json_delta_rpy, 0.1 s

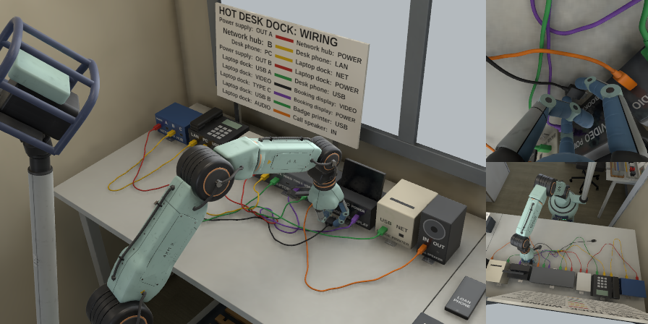R 600 -140 15, 12 1 -99, 99 8 12, 33, tips 0 28 102, 20 11 146, -19 11 146. Base. Camera -504 -883 1179, 59 56 -58, 65 -76 -7

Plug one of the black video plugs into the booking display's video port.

{"arm": {"grip": 0.21, "index": {"index_x": -3.9, "index_y": -2.5, "index_z": 0.1}, "middle": {"middle_x": 3.6, "middle_y": -2.2, "middle_z": -0.1}}}
